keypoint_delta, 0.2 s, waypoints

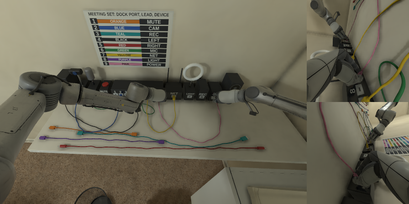R 379 593 562, 3 77 64, -100 0 5, 1, tips 16 38 135, 17 63 137, 7 47 80, -11 44 71. L 33 594 574, 2 77 64, -100 0 4, 1, tips 16 -38 135, 17 -64 136, 7 -47 80, -11 -44 71. Base. Head 0 47. Camera 632, 0 73 68, 100 0 0

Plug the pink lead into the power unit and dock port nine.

R500500501496500500505500500t502519493i503481491m500500497r500500498 L500499501504500500495500501t502483492i503518492m500500497r500500498 B500500500 E500500
